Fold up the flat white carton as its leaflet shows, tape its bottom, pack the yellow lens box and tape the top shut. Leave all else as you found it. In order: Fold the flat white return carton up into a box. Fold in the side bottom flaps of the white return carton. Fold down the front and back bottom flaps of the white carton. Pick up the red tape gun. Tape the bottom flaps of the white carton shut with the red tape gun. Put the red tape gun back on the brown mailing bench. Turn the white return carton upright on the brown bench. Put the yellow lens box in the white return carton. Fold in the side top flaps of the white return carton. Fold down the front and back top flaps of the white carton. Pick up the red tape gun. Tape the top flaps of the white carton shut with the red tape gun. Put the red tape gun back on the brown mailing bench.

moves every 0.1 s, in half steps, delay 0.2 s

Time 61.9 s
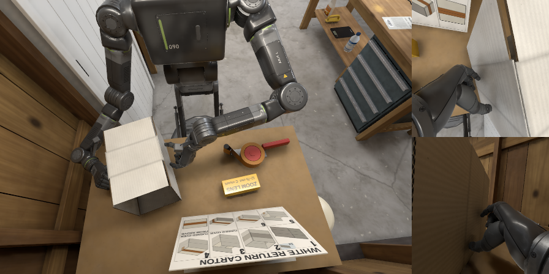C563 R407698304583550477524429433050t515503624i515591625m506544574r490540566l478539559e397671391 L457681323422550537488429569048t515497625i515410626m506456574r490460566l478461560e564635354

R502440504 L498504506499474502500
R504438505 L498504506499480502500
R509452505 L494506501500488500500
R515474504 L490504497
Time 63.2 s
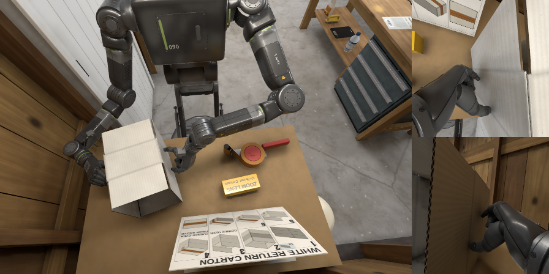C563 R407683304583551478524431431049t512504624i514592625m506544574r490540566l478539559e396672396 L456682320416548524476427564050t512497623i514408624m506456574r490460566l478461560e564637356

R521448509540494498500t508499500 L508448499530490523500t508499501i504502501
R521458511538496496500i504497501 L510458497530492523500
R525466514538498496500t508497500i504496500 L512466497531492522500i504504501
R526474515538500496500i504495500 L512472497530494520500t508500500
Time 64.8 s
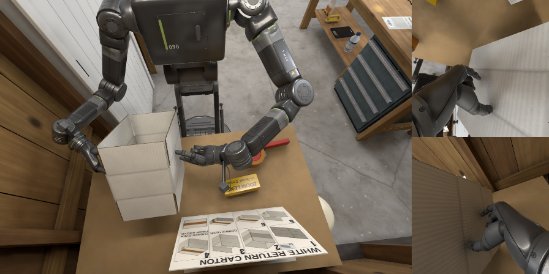C563 R419664314594533511504520402050t517503625i516592626m506544574r490540566l478539559e387670405 L472664317402495521501402480051t517499624i517410626m506456574r490460566l478461560e572639361

R531522519535510484500t499500499i502493500 L506514502536494495500t504495501
R529526518535510484500t499500500i502492500 L504518501536494492500e487496487
R528530516535512484500 L503522502537494491500t504495501i500502501
R525532514535512484500 L502524501536494490500t504494500
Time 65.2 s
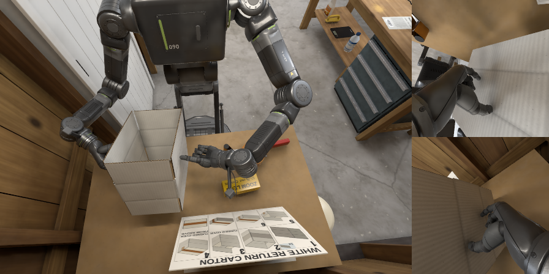C563 R422667316597522507497543410051t517502624i516592626m506544574r490540566l478539559e390672410 L476667316402493516500410457051t516499624i516410625m506456574r490460566l478461560e570639360

R523538510533510483500t499501501i502492501 L498530503536492490500t503494500
R520544507533508483500 L495538504535490487500i499502500
R516542505528506486500t498502501 L492538504529492489500
R514530505 L492526504516496495500
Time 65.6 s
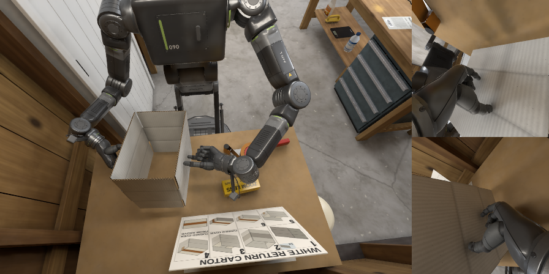C563 R424674318599511501494563423051t516502624i515591625m506544574r490540566l478539559e392673412 L478673315400497509497422437050t516498624i516409626m506456574r490460566l478461560e568640359

R512518504i502492501 L492516504t502495500
R510514503 L492512504
R508510503t498502500 L495510504i499503500
R503506502i502492500 L498506503t502495501
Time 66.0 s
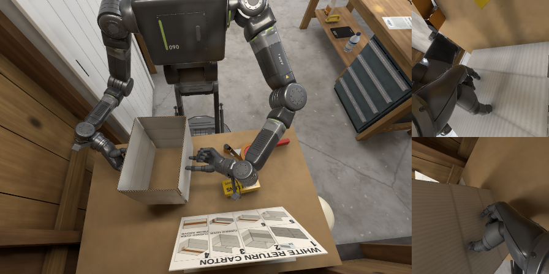C563 R425680318600507499494571430050t515502625i515591625m506544574r490540566l478539559e393673413 L478678315400500505497429430050t516497624i515409626m506456574r490460566l478461560e566641360

R499502502 L503504502
R494502501t500502500i501495500 L509502502
R480500503t501500499i500500501 L523500500t500498500i501500500
R459498504t501499500i498506500 L544494498t498503500i500498500
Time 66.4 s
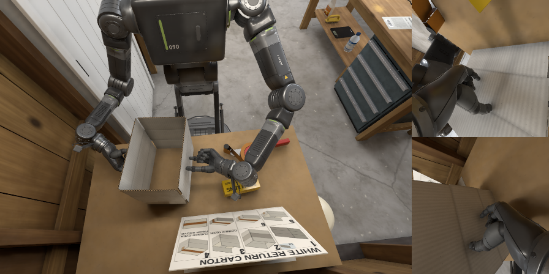C563 R424681318600506500495571429045t513503625i517584626m506544574r490540566l478539559e393673413 L478680315400500505496429429045t517493625i514411626m506456574r490460566l478461560e566642360

R456494504i498507500 L546494500t498504500
R472496504 L529494502i500498500
L509498502
hold
